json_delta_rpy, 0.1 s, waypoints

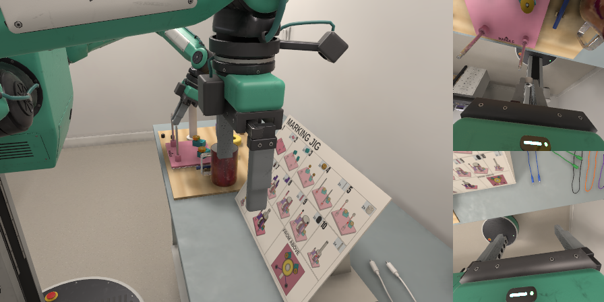R 424 -549 384, 0 0 -100, 0 -100 0, 110. L 440 146 189, -50 -3 -87, 5 -100 1, 16. Base. Camera 313 -871 579, 26 86 -44, 96 -27 2

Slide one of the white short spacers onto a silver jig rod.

{"right": {"position": {"x": 0.8, "y": 0.2, "z": -0.1}}, "left": {"position": {"x": 5.7, "y": 23.4, "z": 7.0}, "rotation": {"roll": 0.5, "pitch": 0.2, "yaw": -3.4}, "grip": 0.08}, "base": {"forward": 0.0, "left": -0.7, "turn_left": 0.0}}
